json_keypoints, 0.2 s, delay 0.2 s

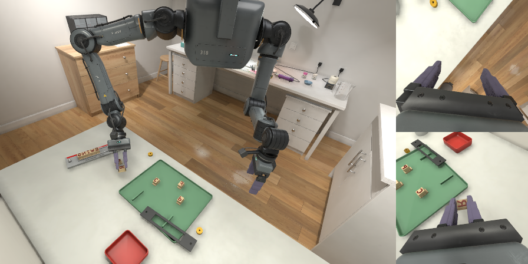R 375 -424 876, 73 19 -66, 30 -95 6, 25. L 520 125 977, 8 -12 -99, -98 19 -10, 94. Base. Camera 973 -172 1580, -77 10 -63, 5 99 10
{"right": {"points": [287.7, -446.3, 955.0, 368.2, -402.1, 874.5, 381.9, -445.1, 877.3]}, "left": {"points": [510.6, 138.8, 1095.8, 464.0, 135.6, 971.4, 575.3, 113.4, 982.5]}, "base": [0.0, 0.0, 0.000]}

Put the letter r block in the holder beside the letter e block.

{"right": {"points": [226.8, -454.3, 955.3, 316.7, -464.0, 873.8, 306.8, -503.8, 878.0]}, "left": {"points": [510.7, 138.7, 1095.8, 464.1, 135.7, 971.4, 575.4, 113.5, 982.5]}}
